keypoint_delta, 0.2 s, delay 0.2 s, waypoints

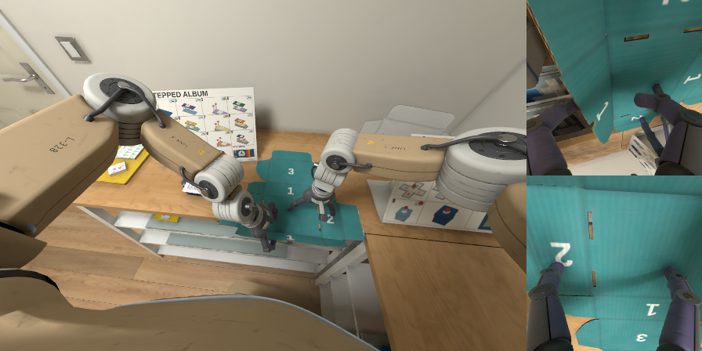R 170 560 302, 1 100 7, -99 0 12, 126, tips 0 -75 146, 0 75 146. L 40 537 227, 44 88 16, 11 -23 97, 53, tips 0 32 130, 0 -37 132. Base. Head 12 50. Camera 575, 0 77 64, 100 0 0

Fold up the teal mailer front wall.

R501509499494499502509500498t500504501i500497501 L507490559497511467500494496t500501500i500509497 B500500500
